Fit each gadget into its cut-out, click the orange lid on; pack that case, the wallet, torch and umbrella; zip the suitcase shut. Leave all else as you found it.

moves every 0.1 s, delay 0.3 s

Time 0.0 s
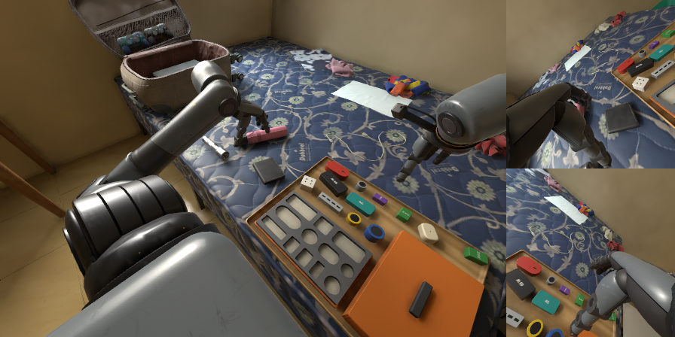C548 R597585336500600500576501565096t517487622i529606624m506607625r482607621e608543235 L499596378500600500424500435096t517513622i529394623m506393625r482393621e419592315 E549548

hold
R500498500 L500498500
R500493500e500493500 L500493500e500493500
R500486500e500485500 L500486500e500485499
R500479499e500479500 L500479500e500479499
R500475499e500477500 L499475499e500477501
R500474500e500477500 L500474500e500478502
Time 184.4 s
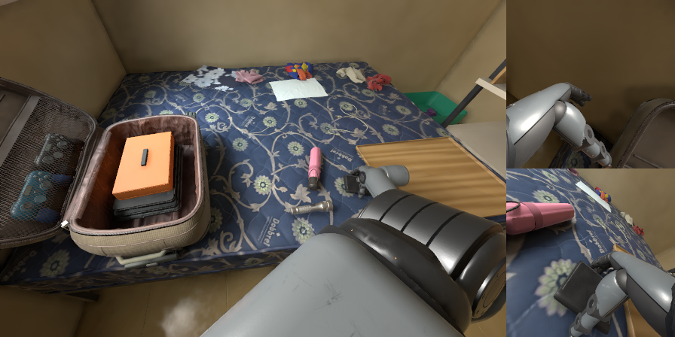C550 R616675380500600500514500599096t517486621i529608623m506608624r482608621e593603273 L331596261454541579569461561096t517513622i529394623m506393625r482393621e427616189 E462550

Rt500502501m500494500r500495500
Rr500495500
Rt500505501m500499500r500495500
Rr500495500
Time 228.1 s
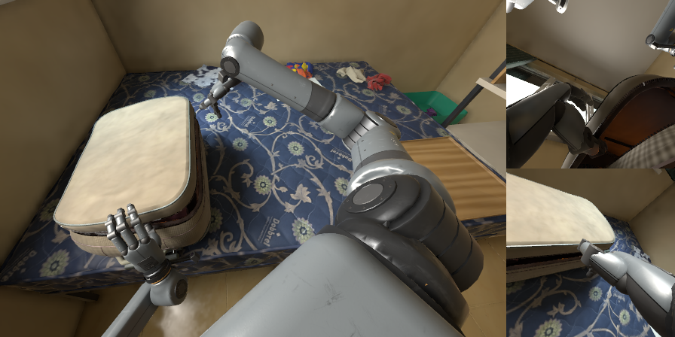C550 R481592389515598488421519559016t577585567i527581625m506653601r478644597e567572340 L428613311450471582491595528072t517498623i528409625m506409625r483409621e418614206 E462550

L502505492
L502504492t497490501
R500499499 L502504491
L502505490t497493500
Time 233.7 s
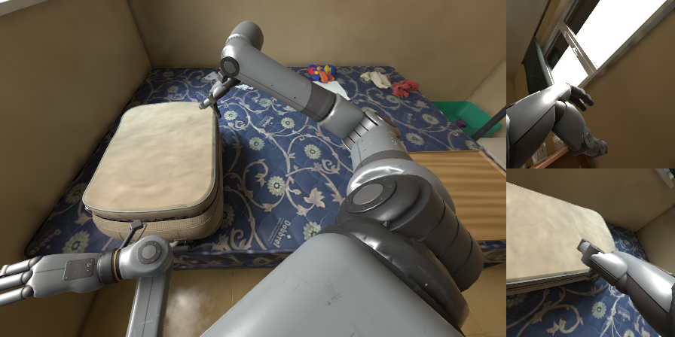C550 R481592389515598488421519559016t576585567i527581625m506653601r478644597e569572339 L395605271415545473541589521073t517498623i528409625m506409625r483409621e452623203 E462550

B500500577
R499500499 B500500579
L500500499 B500500578
B500500574
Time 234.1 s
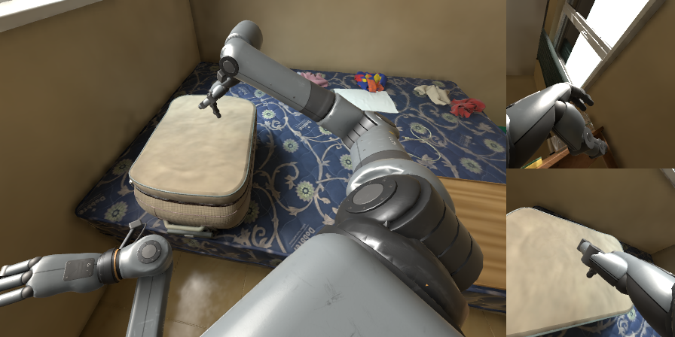C550 R480591389515598488421519559016t576585567i527581625m506653601r478644597e566572340 L395605271415545472541589521073t517498623i528409625m506409625r483409621e453623202 E462550

B501500568
R501500500 B501500562
B500500554
R501500500 B500500545
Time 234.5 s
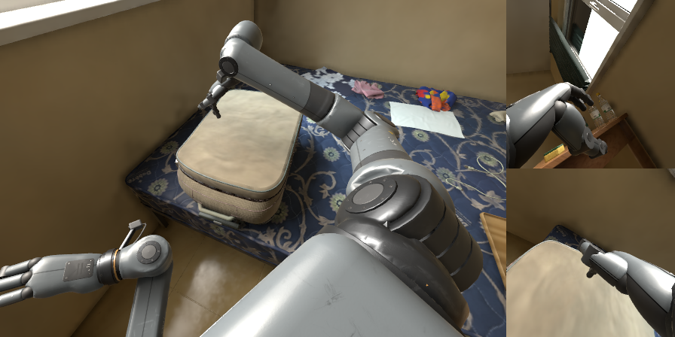C550 R480591389515598489421519559016t576585567i527581625m506653601r478644597e566572341 L395605271415545472541589521073t517498623i528409625m506409625r483409621e453623202 E462550

L501500500 B500500534
B500500522
R502500500 B500500511
Rt501500500 L501499501500501500500 B506500502
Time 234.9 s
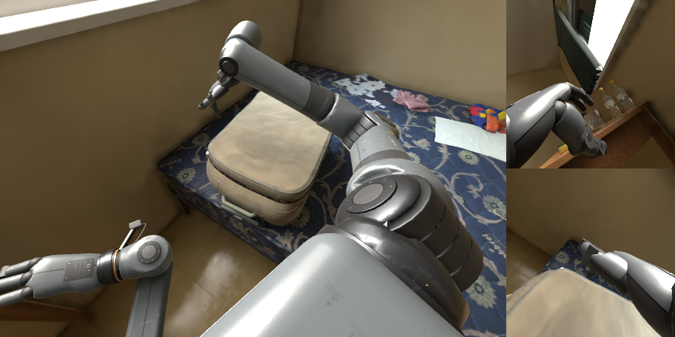C550 R480591389515598489421519559016t576585567i527581625m506653601r478644597e566572341 L395605271415546472541589521073t517498623i528409625m506409625r483409621e453623202 E462550

B520500499
R499501502 L499501502 B536500499
B546500501
B547500502
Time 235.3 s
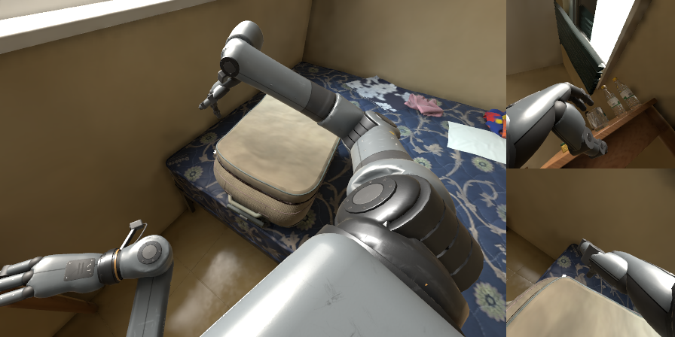C550 R480591389515598489421518559016t576585567i527581625m506653601r478644597e565572342 L395605272415545473541589522073t517498623i528409625m506409625r483409621e452623203 E462550

B540500501
B526500501
R502498498
hold
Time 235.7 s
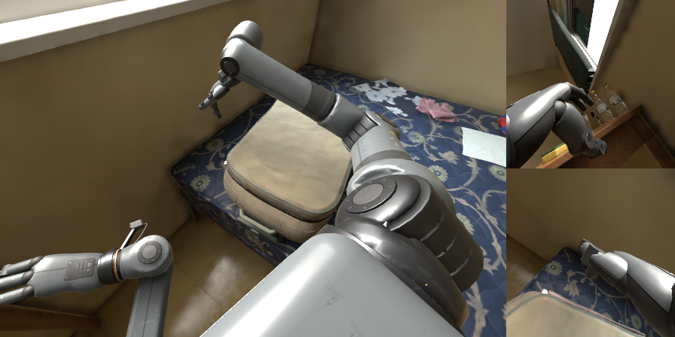C550 R481592389515598488421519559016t577585567i527581625m506653601r478644597e567572339 L395606271415546473541589521073t517498623i528409625m506409625r483409621e453623201 E462550

hold
hold
hold
hold
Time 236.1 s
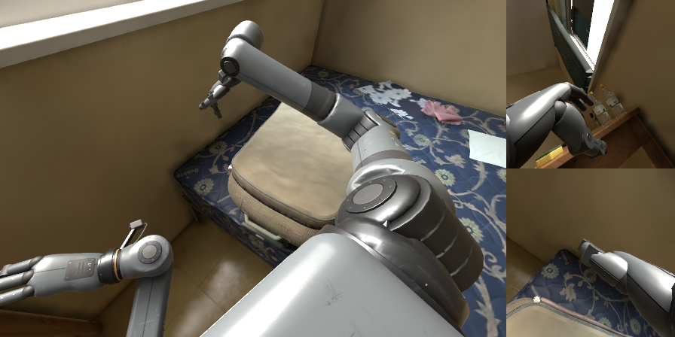C550 R481591389515598489421519559016t577585567i527581625m506653601r478644597e566572341 L395605272415545473541589521073t517498623i528409625m506409625r483409621e452623203 E462550

hold
Rt499501500
hold
hold
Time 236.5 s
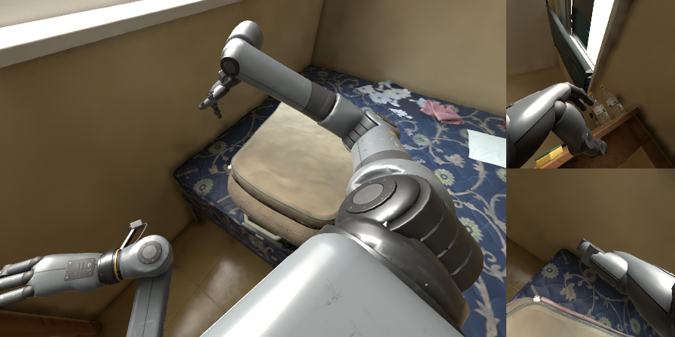C550 R481591389515598489421519559016t577585567i527581625m506653601r478644597e566572340 L395605271415545473541589521073t517498623i528409625m506409625r483409621e453623202 E462550

R500500498499492502500
R501501497498483504500
R502502496496477506500
R502502496495473507500
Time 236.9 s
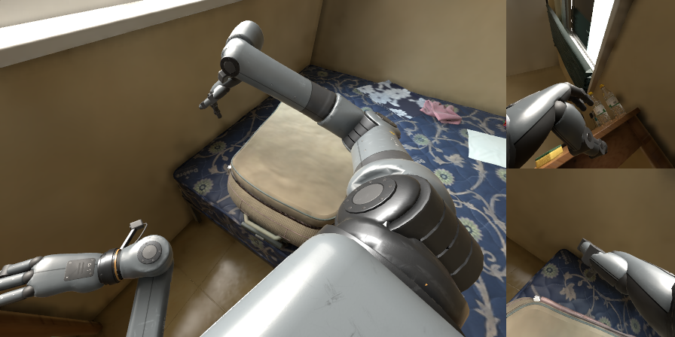C550 R481591389515598489420519558015t576585567i527581625m506653601r478644597e567572340 L395605271415545473541589521073t517498623i528409625m506409625r483409621e453623202 E462550

R501502496494470507500
R500502495494469506500
R500502495493470505500
R501501496492470505500
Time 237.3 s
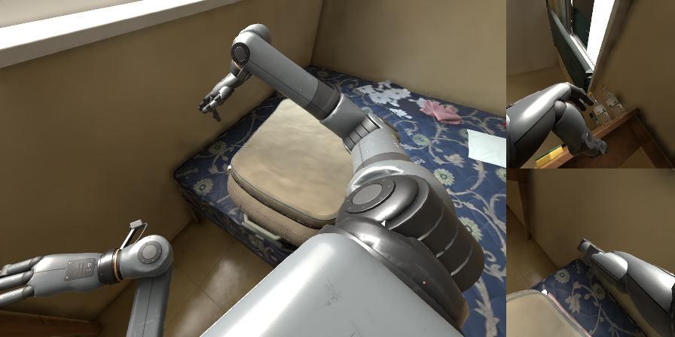C550 R481592387510599487402512517015t576585567i527581625m506653601r478644597e566573340 L395605271415545473541589521073t517498623i528409625m506409625r483409621e453623202 E462550

R501502496492470503500
R500503496492470502500e472489511
R499504496492473501500e475483511
R500507497493477501500e481482508
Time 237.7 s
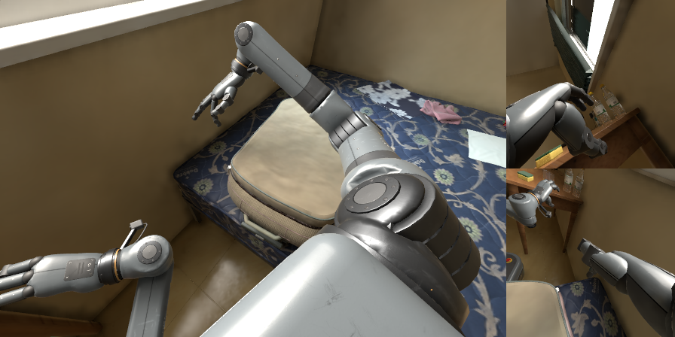C550 R482593385510598480404504471015t576585567i527581625m506653601r478644597e557573343 L395605271415545473541589521073t517498623i528409625m506409625r483409621e453623202 E462550

R501519498496486500500e491487505
R501530500e501499499
R501536500e503508497
R500536500
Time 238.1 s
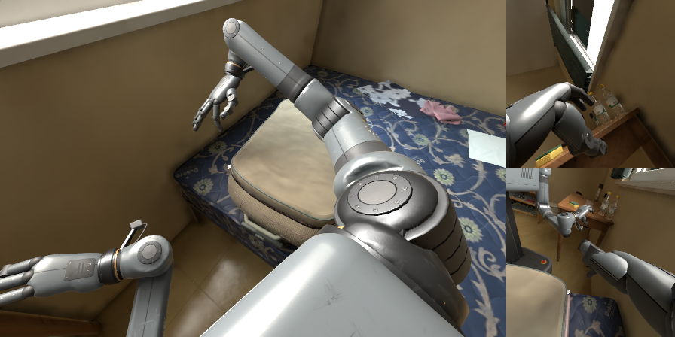C550 R482598383516596475420498441015t576586567i527581625m506653601r478644597e549566347 L395605271415546473541589521073t517498623i528409625m506409625r483409621e453623202 E462550

R500531500
R500524500
R500514500t501499500
hold
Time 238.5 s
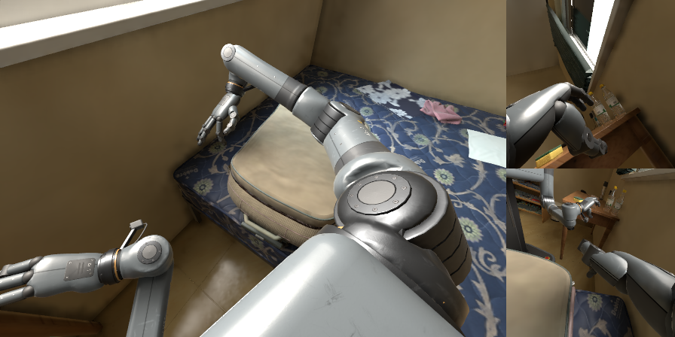C550 R482613383516595475420498441015t576586567i527581625m506653601r478644597e549570346 L395605271415545473541589521073t517498623i528409625m506409625r483409621e453623202 E462550

hold
hold
hold
hold
hold
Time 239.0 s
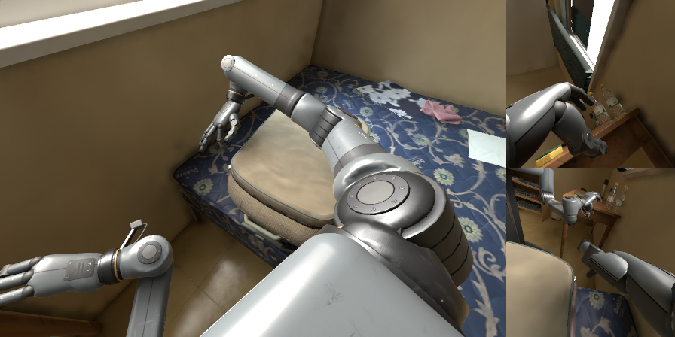C550 R482616383516596475419498441016t577585567i527581625m506653601r478644597e548572345 L395605271415545473541589521073t517498623i528409625m506409625r483409621e453623202 E462550

R500499499
R499498499
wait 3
R503510498
R505520497
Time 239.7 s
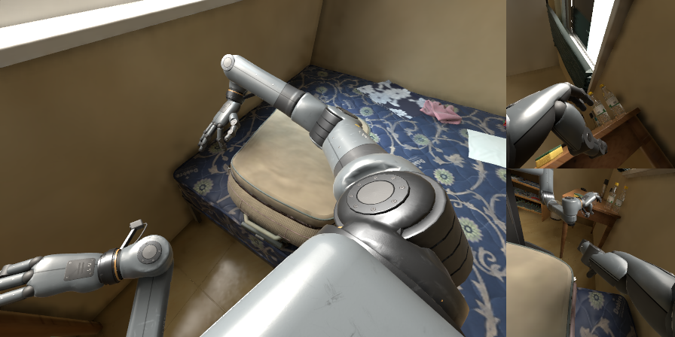C550 R482616383516596475419498441016t577585567i527581625m506653601r478644597e548572345 L395605271415545473541589521073t517498623i528409625m506409625r483409621e453623202 E462550

R506525496
R506524497
R506520497
R506515497
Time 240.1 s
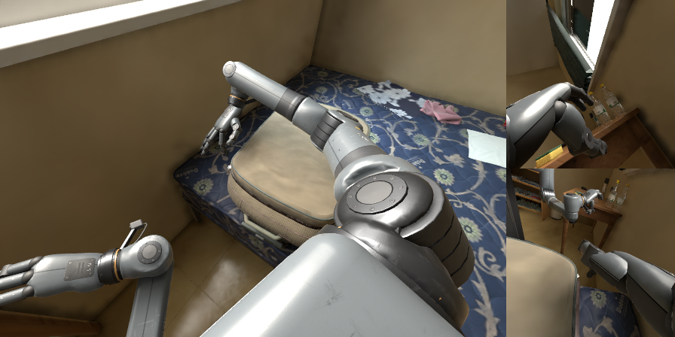C550 R483623382516596475419498441016t577585567i527581625m506653601r478644597e550574344 L395605271415545473541589521073t517498623i528409625m506409625r483409621e453623202 E462550

R505508491501499501500
R504502484
R503500479501500502500t499501500
R503500476501500502500i500500499
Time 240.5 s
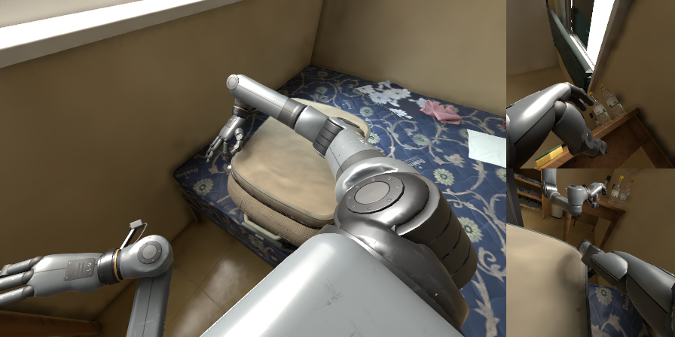C550 R486630380516596476420498440016t577585567i527581625m506653601r478644597e553577342 L395605271415546473541589521073t517498623i528409625m506409625r483409621e453623202 E462550

R504501475501500502500
R507501477501500502500e524498492
R512501477501499502500i500501500
R517501473
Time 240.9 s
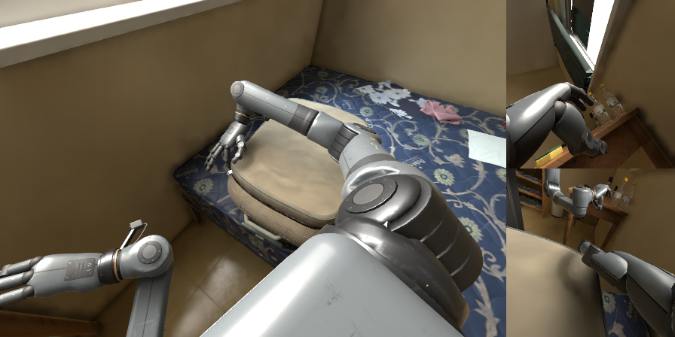C550 R487629371512597478419497441015t576585567i527581624m506653601r478644597e563579339 L395605271415545473541589521073t517498623i528409625m506409625r483409621e453623202 E462550

R521500472501499502500i500496501
R524501471501500502500i499494501
R526501470501499502500
R529501471i499491500
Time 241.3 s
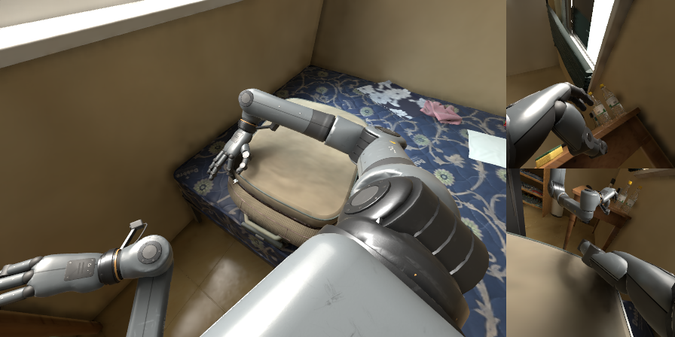C550 R492630360509598480420496441017t576585567i527585624m506653601r478644597e575577334 L395605271415545473541589521073t517498623i528409625m506409625r483409621e453623202 E462550

R531501472500499501500i499489499
R532501474500499500500i499487499
R533501475e527470481
R534501476i499488499
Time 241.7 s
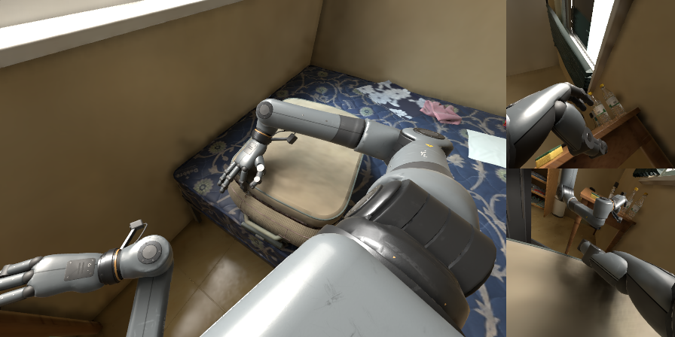C550 R503629348506598482420494441016t576585567i527584625m506653601r478644597e590570325 L395605271415546473541589521073t517498623i528409625m506409625r483409621e453623202 E462550

R534501478500498500500i499488499
R535501479500497500500
R536502479i499488499
R536502479500498499500
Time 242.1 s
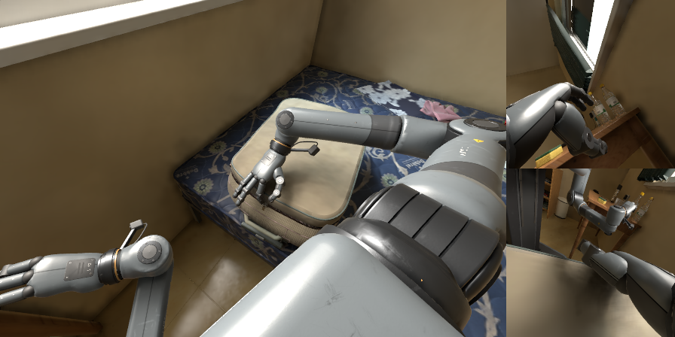C550 R515629339506598482420494441016t576585567i527582625m506653601r478644597e599560319 L395605271415546473541589521073t517498623i528409625m506409625r483409621e453623202 E462550

R536501480501497500500
R536501481502497503500
R537502481503498509500e519521439
R537503482505499514500t501499500i499491499e513532427
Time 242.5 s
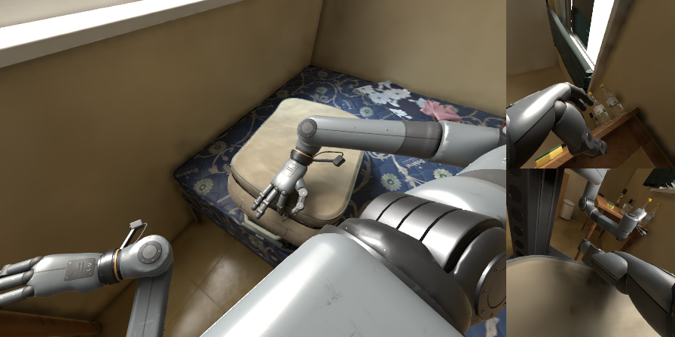C550 R531629328505599484422494438015t576586567i527581625m506653601r478644597e609554302 L395605271415546473541589521073t517498623i528409625m506409625r483409621e453623202 E462550

R535503485506501517500i499492499e502538424
R533504489506502518500i499494499e492538431
R532504493504502518500i500495499e486533448
R531505496502502517500i500497499e484528463
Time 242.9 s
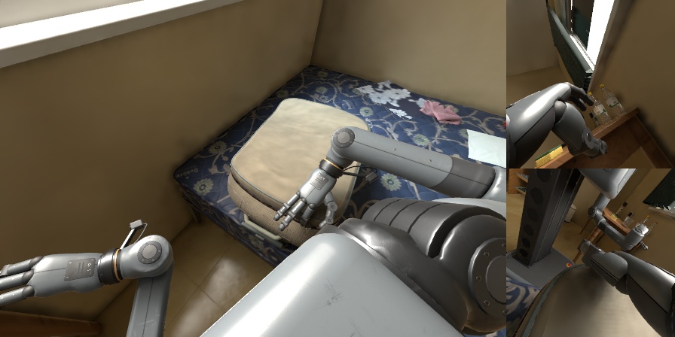C550 R544630320485598491424483437015t576585567i527580625m506653601r478644597e615567273 L395605271415546473541589521073t517498623i528409625m506409625r483409621e453623202 E462550

R530505500501503516500i500498499e487520477
R530505503500505515500i500498500
R530505508499508515500
R530506511498511516500i500495501
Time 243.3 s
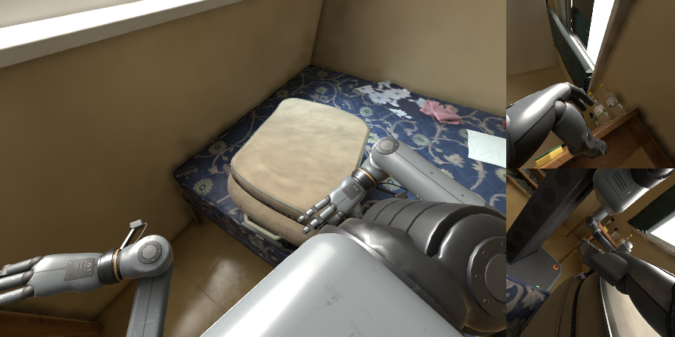C550 R556631318459591496428466439017t577585567i527583624m506653601r478644597e609578255 L395605271415546473541589521073t517498623i528409625m506409625r483409621e453623202 E462550

R529506513498515517500i499494501
R527506516498517517500i499492501
R526506523497519515500i499487499
R524505530497520512500i499485500e496512512
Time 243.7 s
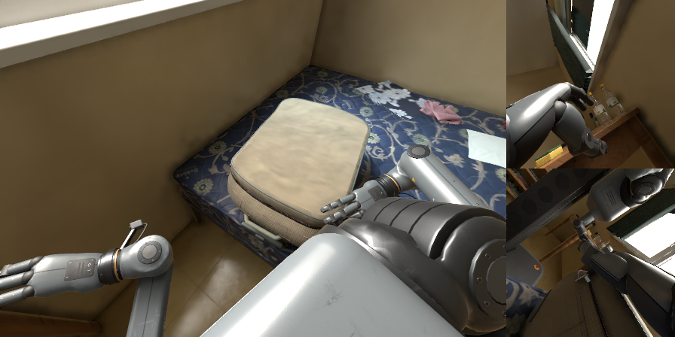C550 R568633322438579503430447452019t577585567i527587625m506653601r478644597e605584253 L395605271415546473541589521073t517498623i528409625m506409625r483409621e453623202 E462550

R520505531496520508500e497508510
R517503532496520504500e497507508 L499501500
R515502528495520502500e498505504
R514502526495519502500e498504501
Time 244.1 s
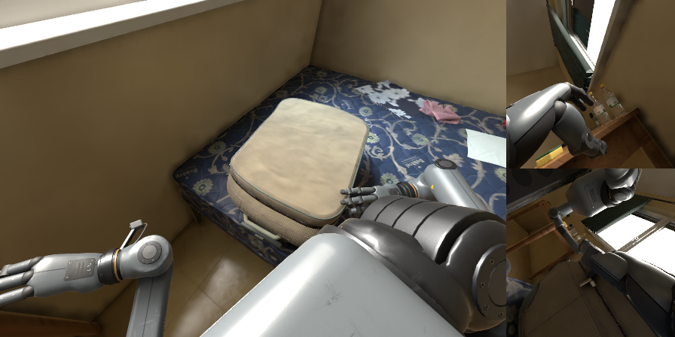C550 R579634332427566518432432473014t577585567i526577625m506653601r478644597e603589257 L395605271415545473541589521073t517498623i528409625m506409625r483409621e452623202 E462550

R513503526495519502500e497504501
R513503526495519503500t499501500e497504501 L499500502
R512503526495518503500
R512504526494516504500
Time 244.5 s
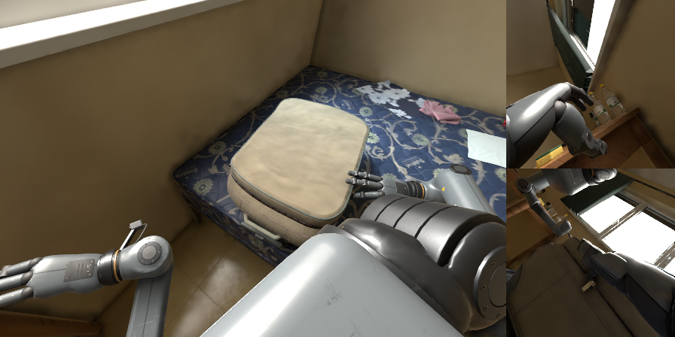C550 R586634341430565529430429493013t577584567i526575625m506653601r478644597e602590259 L395605271415546473541589521073t517498623i528409625m506409625r483409621e453623202 E462550

R512504526494515505500 L500500502
R512505526495514506500
R511505525495513507500
R510504525495512507500
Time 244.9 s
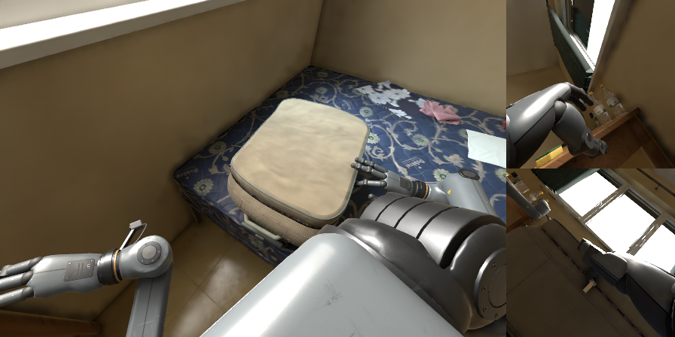C550 R593635352434563541437424517012t576585567i526574625m506653601r478644597e601593261 L395605271415546473541589521073t517498623i528409625m506409625r483409621e453623202 E462550

R511503525495511506500
R511502525495511505500
R510502524495512505500e494508509
R510501523495512504500e494508507
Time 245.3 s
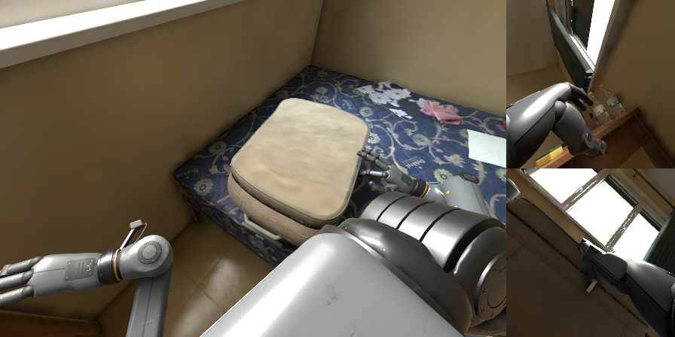C550 R599636361435559547450420532010t576585567i526572625m506653601r478644597e600596267 L395605271415546473541589521073t517498623i528409625m506409625r483409621e453623202 E462550

R510501523494512504500e497504505
R509501523494512504500
R509501522494511504500
R509500522493511504500
